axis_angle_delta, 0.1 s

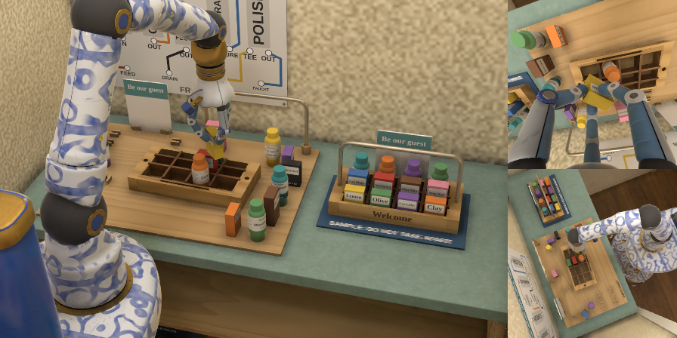R 475 -114 187, 0 0 -100, 71 71 0, 20, tips 0 -17 146, 16 9 146, -16 8 147. Base. Camera -830 -599 1091, 78 24 -58, 27 -96 -3

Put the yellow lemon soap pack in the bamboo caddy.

position: 2.9 -0.8 0.0; rotation: -0.01 -0.03 1.00 14.5; gripper: 0.5; thumb: 0.0 1.5 -0.8; index: -2.3 -1.0 -1.3; middle: 2.3 -1.2 -1.4
